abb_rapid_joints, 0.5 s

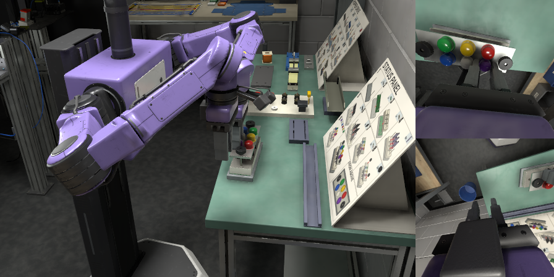R joints 105 63 104 113 -14 -146 -71, 421 -259 182, 0 0 -100, -6 100 0, 28. L joints 110 11 85 99 -38 -105 -57, 396 -57 88, 0 0 -100, 7 -100 0, 27. Torso joints 657. Camera 662 -1039 672, -29 82 -49, 95 31 -4
T_ROB_R: MoveAbsJ [104.7,63.4,103.8,113.4,-14.0,-145.6,-71.1], vmax, fine, tool0;
T_ROB_R: g_MoveTo 27.9;
T_ROB_L: MoveAbsJ [109.7,11.3,85.1,98.6,-38.2,-104.5,-57.4], vmax, fine, tool0;
T_ROB_L: g_MoveTo 27.5;
Set_torso [657.3];

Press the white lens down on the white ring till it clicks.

T_ROB_L: MoveAbsJ [113.5,12.0,86.3,97.6,-33.0,-107.3,-57.5], vmax, fine, tool0;
T_ROB_L: g_MoveTo 10.2;
